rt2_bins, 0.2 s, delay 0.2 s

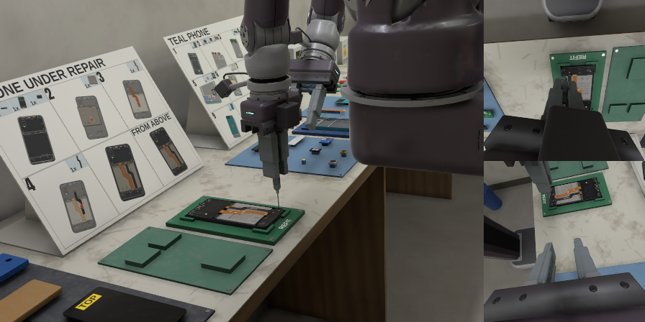R 371 -228 118, 0 67 -75, 100 1 1, 32. L 343 -60 88, 0 0 -100, 24 97 0, 12. Base. Camera -75 730 428, 49 -80 -34, -87 -49 -9

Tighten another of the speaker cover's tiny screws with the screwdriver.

0 128 128 128 128 128 128 168 128 129 128 128 128 217 254 128 128 128
